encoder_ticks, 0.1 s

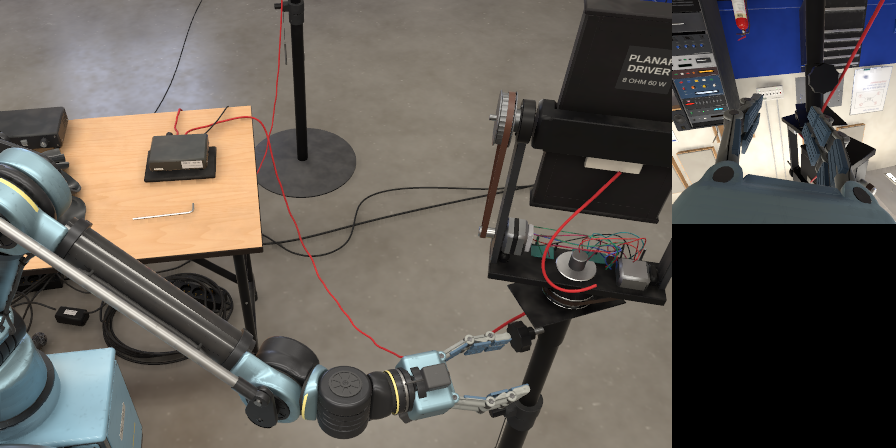R joints 118 31 123 82 37 -65, -44 -894 989, 15 -99 -8, 94 12 32, 68. Camera -595 -566 1887, 70 -9 -71, -13 -99 0
3387,2402,3443,2984,2464,1313,68

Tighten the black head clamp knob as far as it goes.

3371,2400,3490,3019,2445,1012,68
